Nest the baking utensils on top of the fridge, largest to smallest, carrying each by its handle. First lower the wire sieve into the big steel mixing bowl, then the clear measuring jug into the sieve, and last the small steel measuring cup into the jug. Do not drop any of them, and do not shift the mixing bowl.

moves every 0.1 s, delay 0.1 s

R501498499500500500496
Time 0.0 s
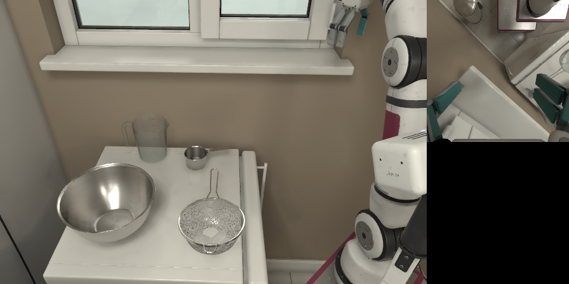C538 R595586478500600500427500432120e600568401

R497501497500498500500
R492505494499494501491
R484510490499488501500
R477515486498482501488
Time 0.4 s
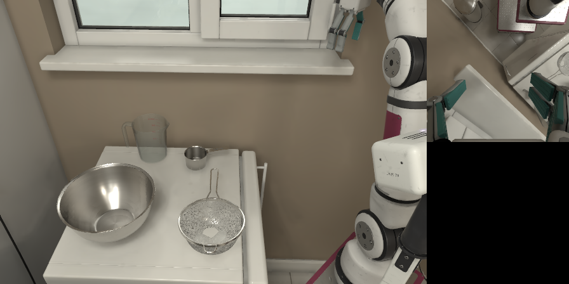C538 R593588476499600499431499427108e600568400

R470520483498477502500
R466523481497474503487
R463525478497472503500
R463525479497472503489
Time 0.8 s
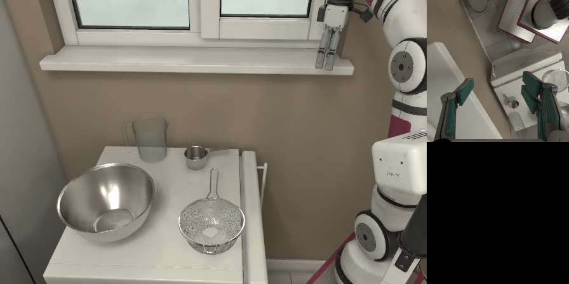C538 R579598469498600495462494408085e599566392

R464524479497472503500
R462526480496472503491
R462526481497472503500
R462527483497472504494
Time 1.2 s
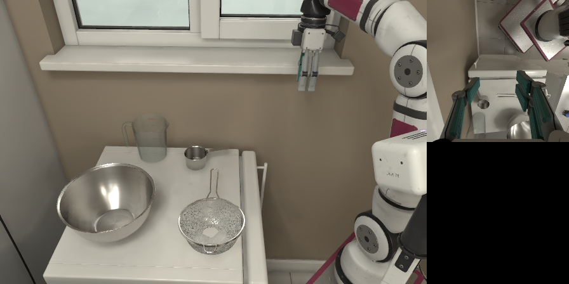C538 R562611460498599489504489401066e598565387

R462527484497473505500
R461529486497473505497
R460530487497472505500
R459530489497472505500
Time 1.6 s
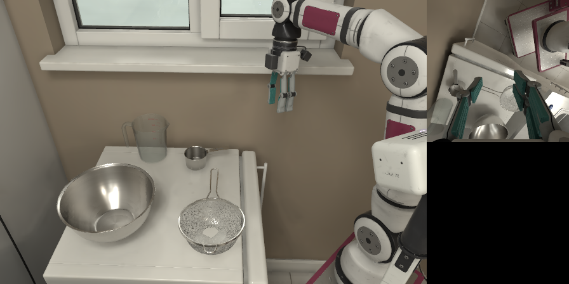C538 R544624454498598483545486412056e595566389

R460531490497473506500
R459532492497473507500
R459532494497473507500
R458532495497473507500
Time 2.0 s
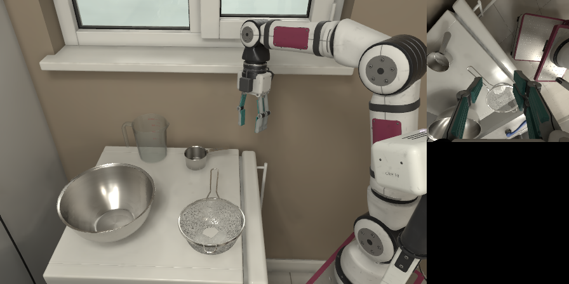C538 R526639450498597477578487439056e588569397

R458533495497473508500
R458533495497473508500
R464534494498476507500
R474534492498480506500
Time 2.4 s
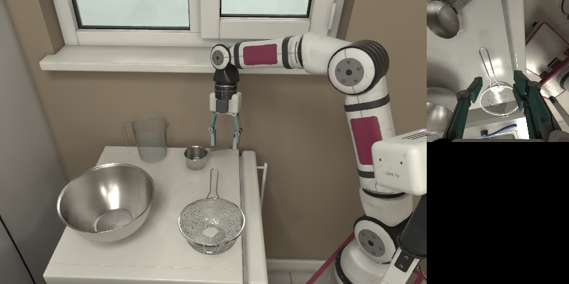C538 R507654447499596471597494477056e577575409

R485529492498486505500
R494521494499492503500
R499511495500496502500
R501503498
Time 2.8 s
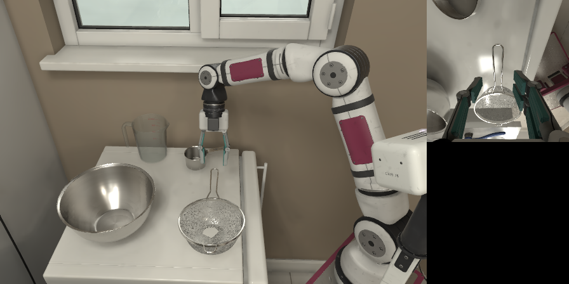C538 R501666444499595469600499496056e571580416

hold
hold
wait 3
R502497499
hold
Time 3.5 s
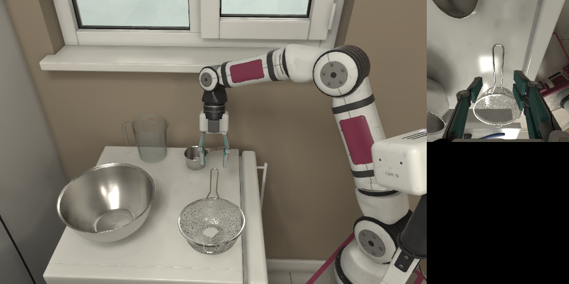C538 R501667444499595469600500496056e571580416

R501497499
hold
hold
R501505499500500500497
R501512497500500500492
